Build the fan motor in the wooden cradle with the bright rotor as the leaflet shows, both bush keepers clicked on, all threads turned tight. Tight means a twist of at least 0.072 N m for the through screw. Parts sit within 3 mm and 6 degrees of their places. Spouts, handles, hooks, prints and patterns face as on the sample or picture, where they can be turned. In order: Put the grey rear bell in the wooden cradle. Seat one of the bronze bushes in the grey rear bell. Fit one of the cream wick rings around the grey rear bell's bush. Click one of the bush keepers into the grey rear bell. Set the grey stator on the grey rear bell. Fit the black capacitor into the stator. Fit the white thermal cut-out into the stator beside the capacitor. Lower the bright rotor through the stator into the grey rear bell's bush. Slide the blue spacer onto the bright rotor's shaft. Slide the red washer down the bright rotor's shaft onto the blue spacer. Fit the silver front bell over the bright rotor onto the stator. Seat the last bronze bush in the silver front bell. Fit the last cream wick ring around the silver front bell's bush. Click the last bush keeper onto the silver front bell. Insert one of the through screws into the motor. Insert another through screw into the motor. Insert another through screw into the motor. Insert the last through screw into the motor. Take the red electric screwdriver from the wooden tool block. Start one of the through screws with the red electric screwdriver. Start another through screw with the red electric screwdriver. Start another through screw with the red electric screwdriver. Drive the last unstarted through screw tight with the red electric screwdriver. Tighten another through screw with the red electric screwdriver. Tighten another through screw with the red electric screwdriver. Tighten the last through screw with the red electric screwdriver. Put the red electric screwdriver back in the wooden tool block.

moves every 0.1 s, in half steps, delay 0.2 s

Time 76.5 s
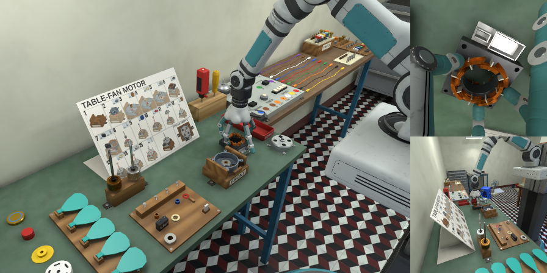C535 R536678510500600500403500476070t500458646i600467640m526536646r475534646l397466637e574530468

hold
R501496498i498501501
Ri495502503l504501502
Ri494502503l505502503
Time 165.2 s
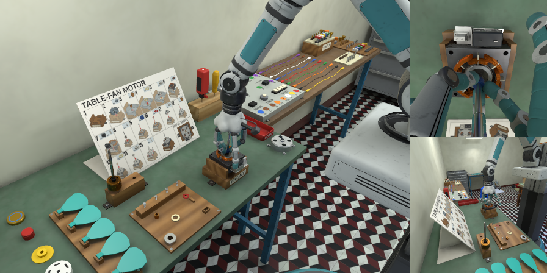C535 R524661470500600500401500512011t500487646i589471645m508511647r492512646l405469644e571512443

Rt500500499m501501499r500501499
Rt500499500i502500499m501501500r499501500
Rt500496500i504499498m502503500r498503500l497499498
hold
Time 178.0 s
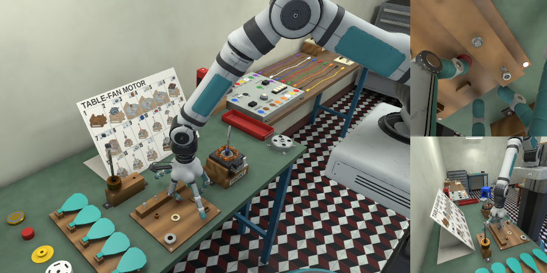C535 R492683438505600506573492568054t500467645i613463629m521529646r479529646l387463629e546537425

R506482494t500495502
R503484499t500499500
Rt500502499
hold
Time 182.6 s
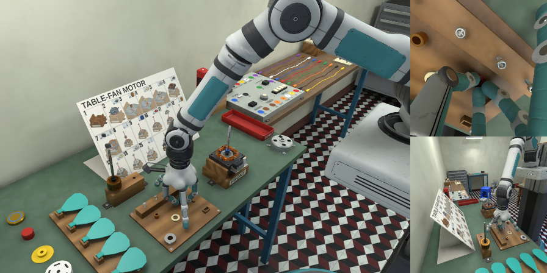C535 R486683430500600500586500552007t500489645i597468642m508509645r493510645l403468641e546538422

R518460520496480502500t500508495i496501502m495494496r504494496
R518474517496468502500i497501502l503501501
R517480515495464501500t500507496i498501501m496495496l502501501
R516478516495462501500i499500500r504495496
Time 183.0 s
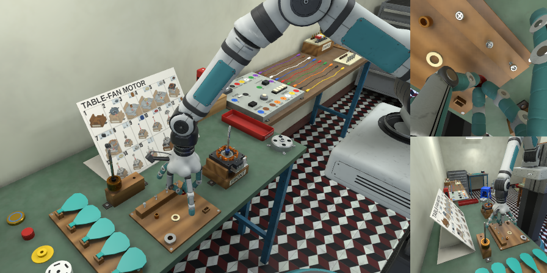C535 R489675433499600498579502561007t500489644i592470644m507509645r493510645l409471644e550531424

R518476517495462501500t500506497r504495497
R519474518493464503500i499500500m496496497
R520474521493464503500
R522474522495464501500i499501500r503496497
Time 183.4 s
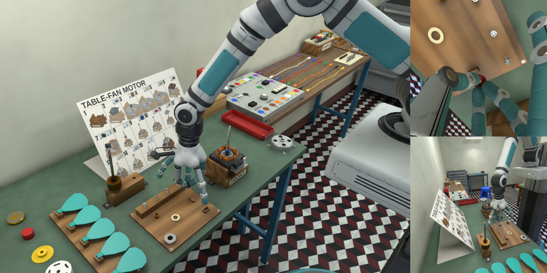C535 R492670436499600494559506580007t500489645i590470645m508509645r493509645l411471645e553527427

R522472522495462501500t500505497m497497498
R523474521493462503500t500504498r502497498
R522474522493464503500t500503498m497498498r502498498
R522474522493464503500
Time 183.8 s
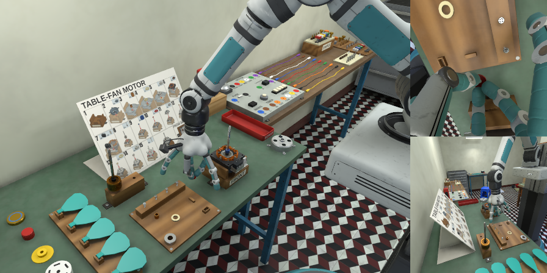C535 R496665441499599489535511593007t500489645i589471645m508509645r493510645l411471645e557522431

R522472522493462503500
R522472522495462501500
R522474522496464502500t500504498m497497498r503497498
R520474521495464504500t500505497m497496497r503496497
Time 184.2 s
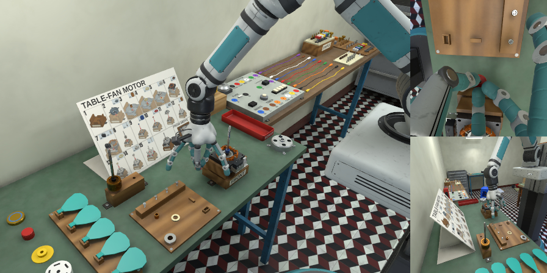C535 R501659446501599484508516598007t500489645i589471645m507509645r493510645l411471645e561519434

R522474522493464503500m496496497
R521472524495462501500
R520472521495462501500
R520474521495464501500
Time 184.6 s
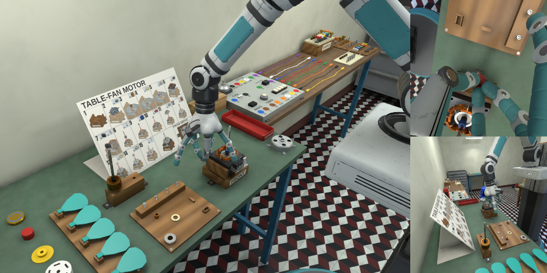C535 R505654450503598481481520596007t500489645i589471645m508509645r493510645l411471645e564516437

R522474522493464503500
R522472522493464503500
R522472522495462501500
R522474522496462502500
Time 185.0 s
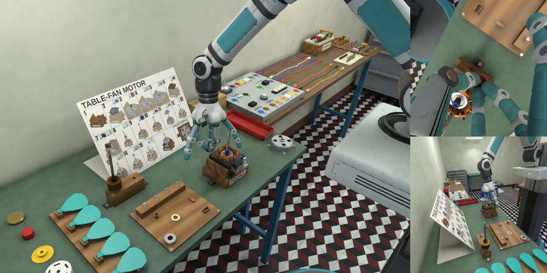C535 R509649455507597478455523586007t500489645i589471645m507509645r493510645l411471645e567514439

R520474521495464504500
R521474520493464503500
R522474522495464501500
R522474522495464501500
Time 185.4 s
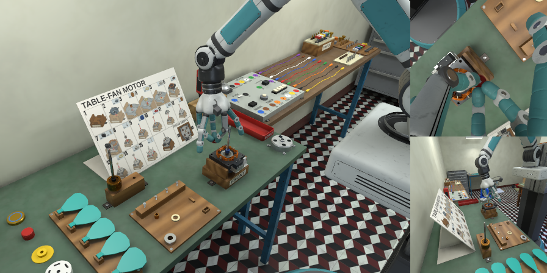C535 R513643460511597477432524569007t500489645i589471645m507509645r493510645l411471645e570511440

R522472522495462501500
R522472522495462501500
R520474521493464503500
R520474521493464503500
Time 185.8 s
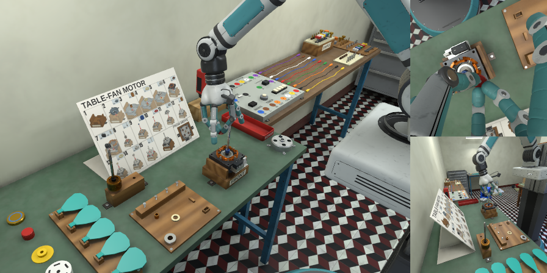C535 R517638464516596477415526547007t500489645i589471645m507509645r493510645l411471645e573510441

R521474520496464502500
R521476520496466502500
R517480515496474502500
R512486512497482501500
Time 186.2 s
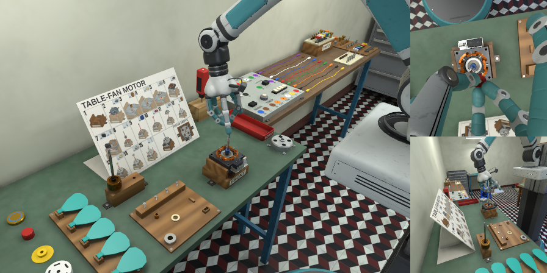C535 R521632469521595478406525521007t500489645i589471645m507509645r493510645l411471645e575508442

R509492505498490499500
hold
hold
hold
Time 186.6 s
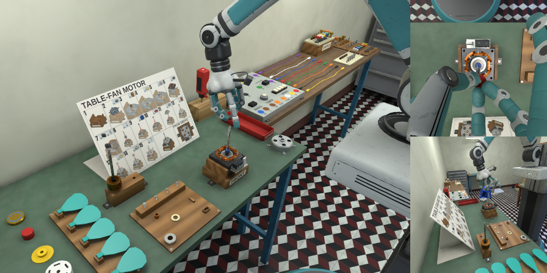C535 R523630471523595479404525510007t500489645i589471645m507509645r493510645l411471645e577507442

hold
R503512502
R503526502
R502526501
R502516501
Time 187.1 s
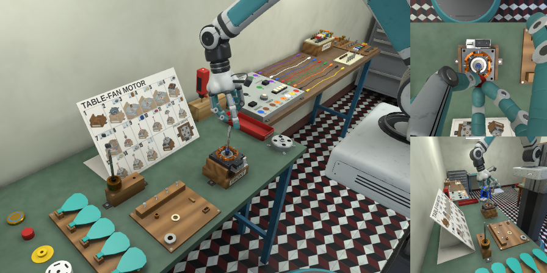C535 R523632471523595479404525510007t500489645i589471645m507509645r493510645l411471645e576508442

R505508499
R507504497
R507502497
R507500497501500503500
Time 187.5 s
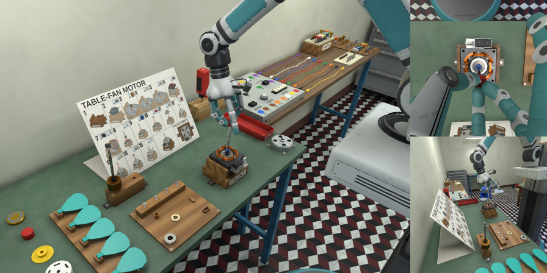C535 R523636471523595479404525510007t500489645i589471645m507509645r493510645l411471645e574509444

R507500497507500509500
R507500497514500515500
R508498495520500521500
R508498495523500523500
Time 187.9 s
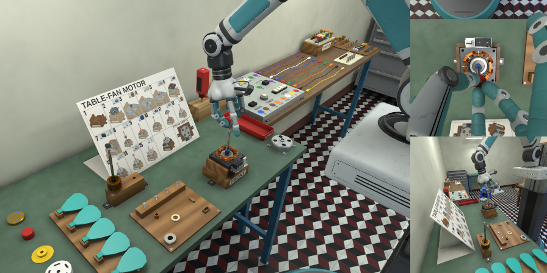C535 R524637470519596482403521511007t500489645i589471645m507509645r493510645l411471645e576508443

R507500497522500522500
R504502498516500519500
R503502499510500511500
hold
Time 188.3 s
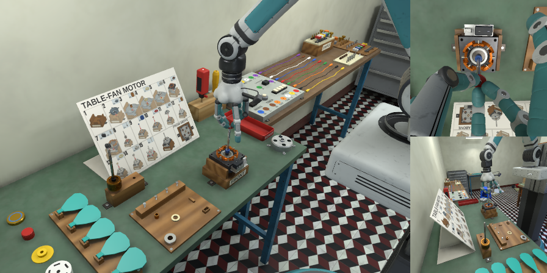C535 R524637470503600497401503512007t500489645i589471645m507509645r493510645l411471645e582501437

hold
hold
R504522500
R504546500
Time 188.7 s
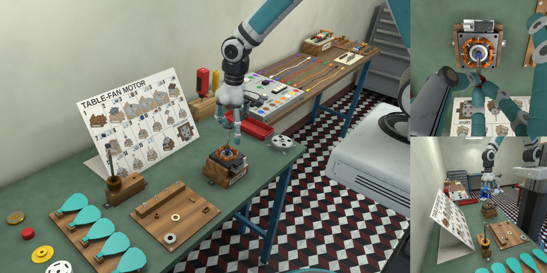C535 R524637470500600500401500512007t500489645i589471645m507509645r493510645l411471645e584500436

R503564499
R502568501
R503566499
R504556500
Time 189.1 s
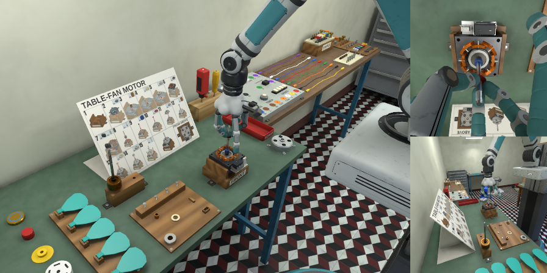C535 R524648470500600500401500513007t500489645i589471645m507509645r493510645l411471645e579504438

R503538499
R503522499
R503510499
hold
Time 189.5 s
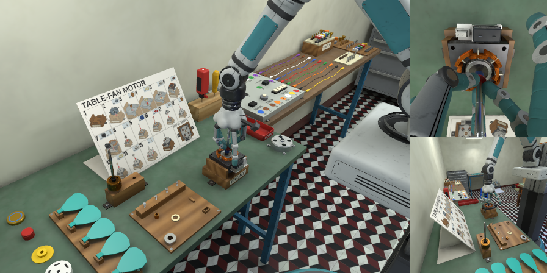C535 R524659470500600500401500513007t500489645i589471645m507509645r493510645l411471645e573510442

hold
Rt500506497
Rt500502498i506498497m498499498r501499498l494498497
Rt500494501i513496493m503504501r497504501l484495491
Rt500489502i518494489m505508502r495508502l483494489
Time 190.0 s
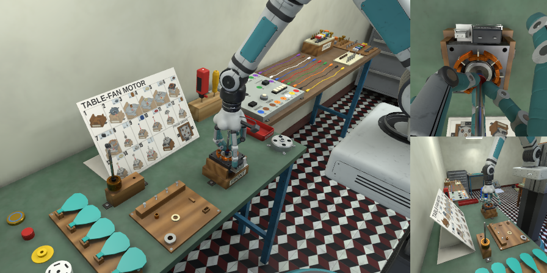C535 R524660470500600500401500513007t500489645i589471645m507509645r493510645l411471645e572511443

Rt500488502m506509502r494508502l482494487
Rt500493502i511496491
Ri508497493r498503501
hold
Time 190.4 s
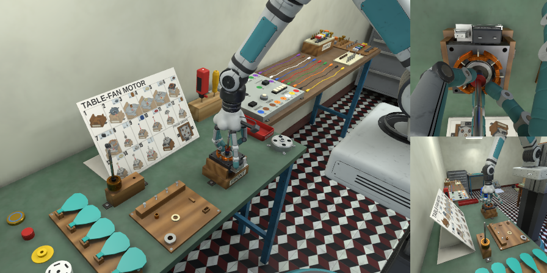C535 R524660470500600500401500513023t500480646i605466636m511515646r489515646l394466635e572511443

hold
hold
R502474501t500497500m502502500r498502500
R502446501t500493500m504505500r496505500
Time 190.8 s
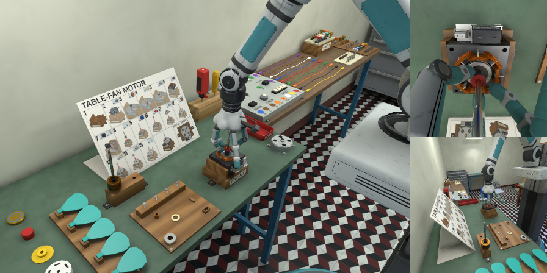C535 R524660470500600500401500513030t500477647i612464629m513518646r487518647l388464630e572511443

R504418500t500490500m506508501r494508500
R508404502500498500500t500489500m507509501r493509500
R520404514500492500500t500489500m507510500r493510500
R534420525500484500500t500489500m507510500r493510500
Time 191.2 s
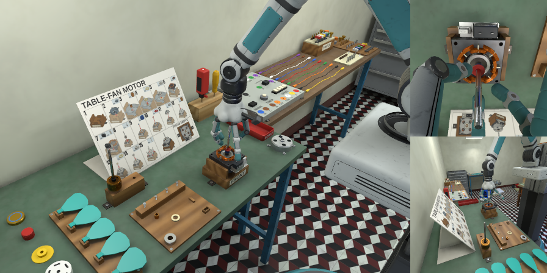C535 R524650470500600500401500513040t500471647i612463629m516522646r484522647l388464630e577505440

R551454540500466500500t500489500m507510500r493510500
R565488551498448499500t500488500m507510500r493510500
R576512560498438499500t500488500m507510500r493510500
R581522563500438500500t500490500m506509500r494509500
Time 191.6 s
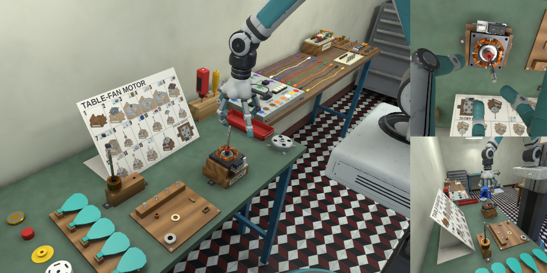C535 R530634475499600500400499499067t500458647i612463629m525534647r476533647l388464630e589497436

R584528562502438501500
R582534561502438501500
R581542560501438498500
R577548558501440498500r499501500
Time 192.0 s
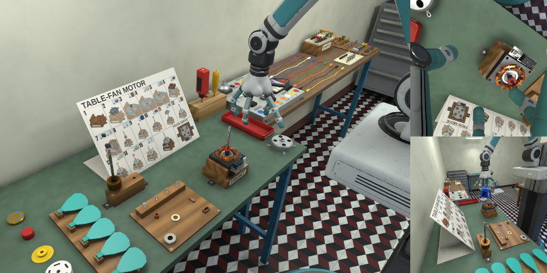C535 R547638488499600499411499455092t500445647i612463629m532544647r468544647l388464630e594497443

R574552556502440501500
R572556555502438501500
R570558554503438499500
R569560553503440499500
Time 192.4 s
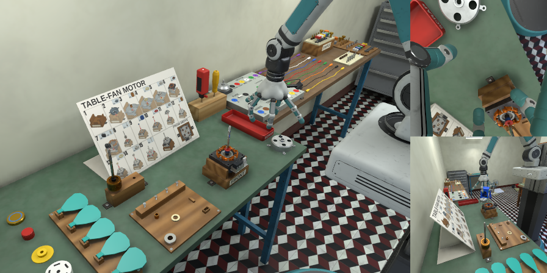C535 R563648501499600499440499420095t500445647i612463629m532545647r467545647l388464630e597502454

R568560550500442500500
R565556548500444500500
R552544538503456499500
R537530527503468499500
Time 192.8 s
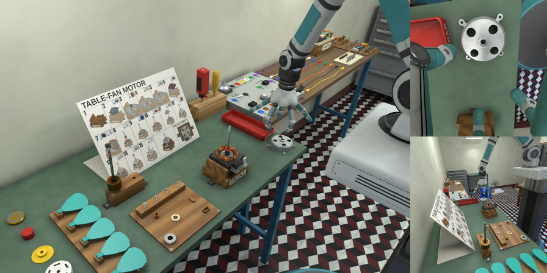C535 R578661512499600499480499402095t500445647i612463629m532545647r467545647l388464630e600510467

R521514512
R508502502500494500500
hold
R498498499
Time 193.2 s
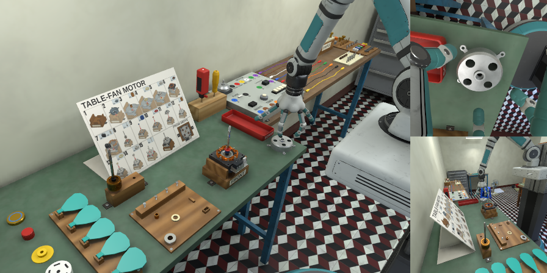C535 R586669519500600499505499400095t500445647i612463629m532545647r467545647l388464630e603516475

R499502497
R496518488
R491538480
R489552479
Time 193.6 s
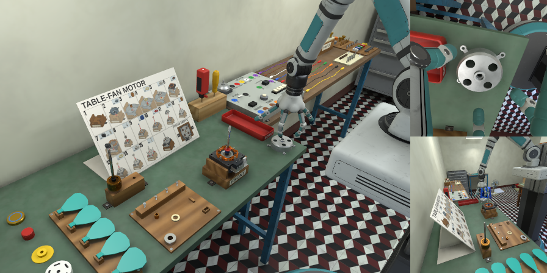C535 R586669519500600499506499400095t500445647i612463629m532545647r467545647l388464630e603516475

R493552484
R499542490
R500528496502500501500
R501512498
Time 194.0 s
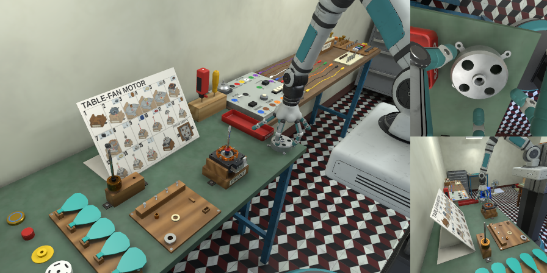C535 R584679515500600499506499400095t500445647i612463629m532545647r467545647l388464630e599523479

hold
hold
hold
hold
hold
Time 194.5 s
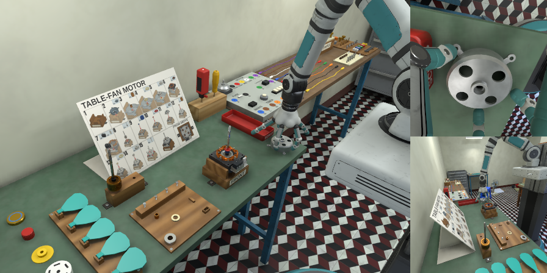C535 R584683515500600500506500400095t500445647i612463629m532545647r467545647l388464630e598525480

R499500497
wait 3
Rt500504500m498497500r502497500
Rt500505500m497496500r503496500
Rt500505500
Rt500506500m497496500r503496500
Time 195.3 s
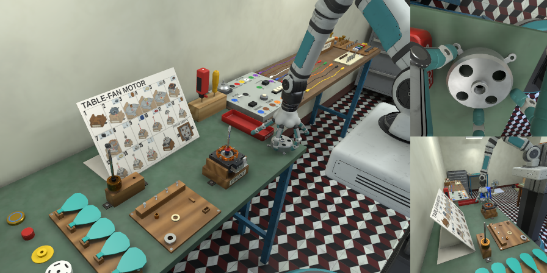C535 R584683515500600500506500400093t500446647i612463629m532544647r468544647l388464630e598526480

Rt500506500m497495500r503496500
Rt500501500m500499500r503496500
Rt500500499r503496499
Rt500507498i500500501m497495499
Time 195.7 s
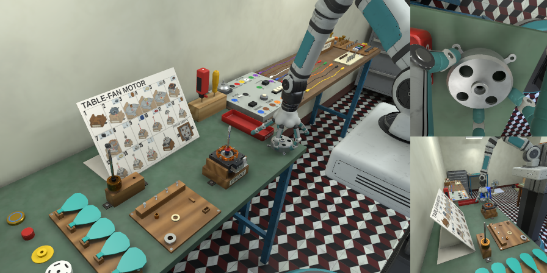C535 R584683515500600500506500400084t500450647i612463629m530541647r471540647l388464630e598526480

Rt500516496i497501503m492490497r506492498l503501502
Rt500523493i494502505m488484495r509487496l506502505
Rt500523493i494502505m488483494r510485495l506502505
Ri494502505m489483495r511485495l506502505
Ri494502505l506502505
Ri494502505l506502505
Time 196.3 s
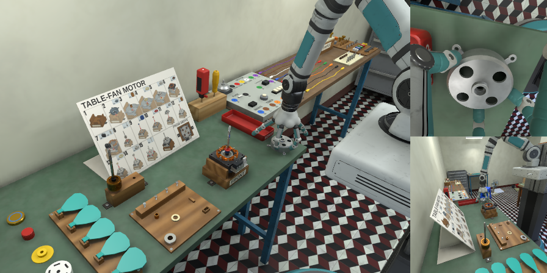C535 R584683515500600500506500400081t500453646i608465633m529541647r472539646l392465633e598526480

Ri494502504l506502504
R501484498i494502504l506502504
R499458497i494502504
R490442489501506498500i493502504l505501503
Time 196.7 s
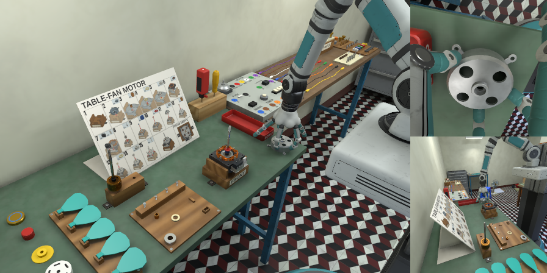C535 R584683515500600500506500400080t500453646i602467638m529540647r472539646l399467639e598526480

R478440482500516496500
R469444474500526496500
R464448474500532496500i496501502l502501501
R462450470499536495500
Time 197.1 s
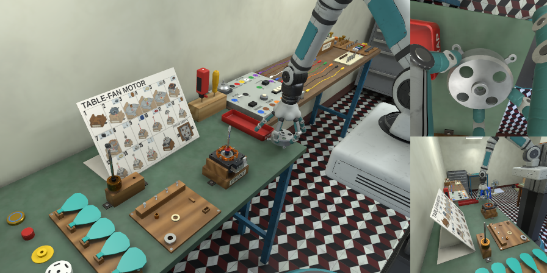C535 R581673513501600500500500400080t500453646i594469643m529540647r472539646l404469642e598518474

R460450469500538493500t500521494i496501502l502501501
R457448467500538493500
R456448464501538494500
R458448465501538494500
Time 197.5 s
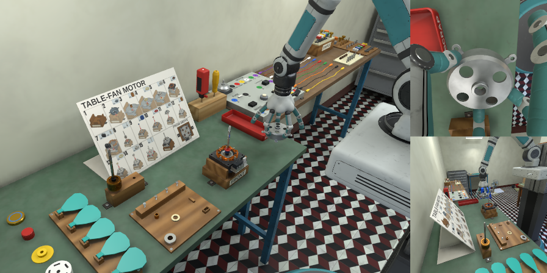C535 R573662507505600500475501403080t500453646i591470645m529540647r472539646l407470644e595510465

R457448467499538495500l502501501
R457448467499538495500
R455450466499538495500
R453452465499538495500
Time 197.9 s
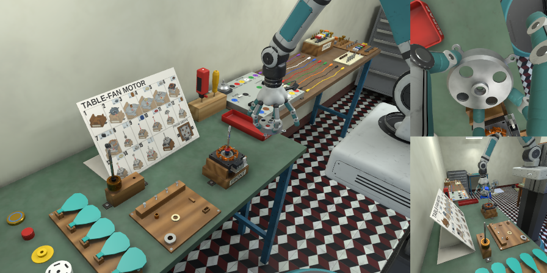C535 R563651500510600498449504414080t500453646i589471645m529540647r472539646l408470644e592505455

R452456464500538493500
R453460462501538494500
R450462463500538496500
R448462462499538495500
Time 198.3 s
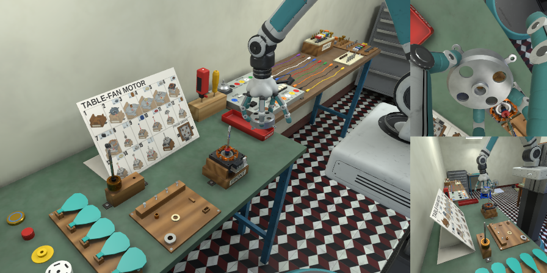C535 R553641492514599495427507432080t500453646i589471645m529540647r472539646l409471645e591501448

R447466459499536495500
R447468459499536495500
R449468460501538494500
R450472463501538494500
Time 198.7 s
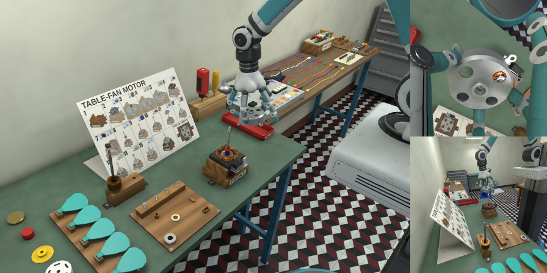C535 R541633483516598491411511455080t500453646i589471645m529540647r472539646l409471645e588500443

R455476466499538495500
R460488469499534495500
R460504469499526497500
R470524475500516500500
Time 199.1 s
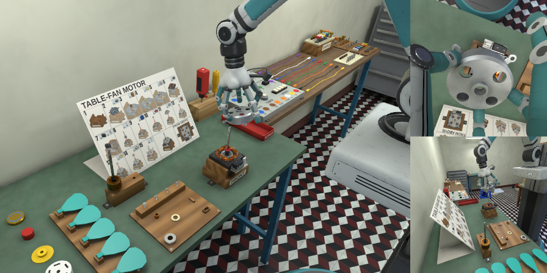C535 R530628475518598487403515482080t500453646i589471645m529540647r472539646l409471645e584501440

R488538488500508500500
R500534500
R503518502
hold
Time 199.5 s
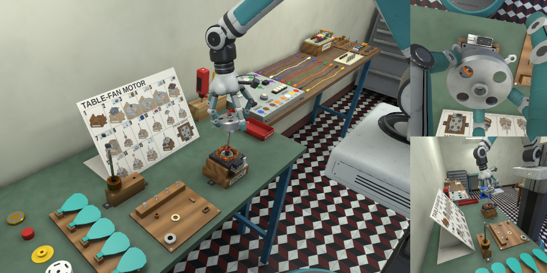C535 R524632470518597485402517496080t500453646i589471645m529540647r472539646l409471645e579505440

hold
hold
hold
hold
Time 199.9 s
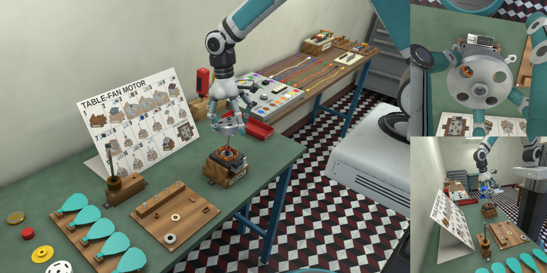C535 R524635470518597484402517496080t500453646i589471645m529540647r472539646l409471645e578506441

hold
R504496500
hold
R503498502
hold
R504500500
R503510502
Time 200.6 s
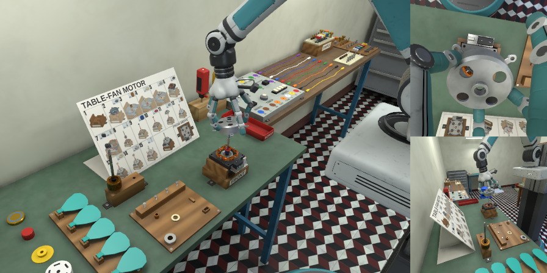C535 R524635470518597484402517496080t500453646i589471645m529540647r472539646l409471645e578505441

R502520504497500501500
R503518502
R504510500
R507502497
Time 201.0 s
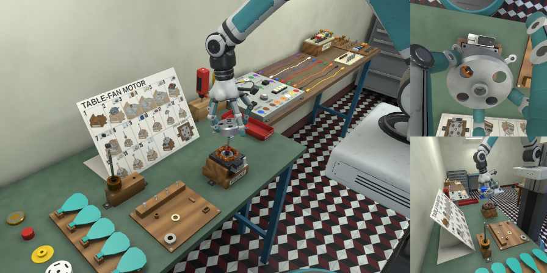C535 R524637471518597484402517496080t500453646i589471645m529540647r472539646l409471645e577507442

R507500497
R507500497502500504500
R507500497507500509500
R507500497514500515500
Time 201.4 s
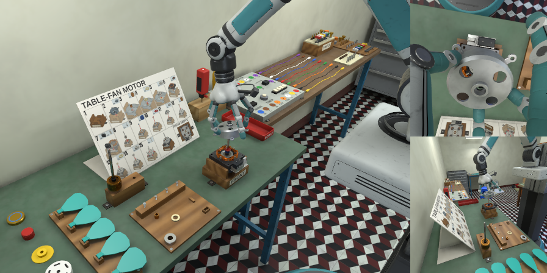C535 R525639470518597483402517496080t500453646i589471645m529540647r472539646l409471645e576507442

R504500498520500521500
R504500498520500521500
R503502499516500516500
hold
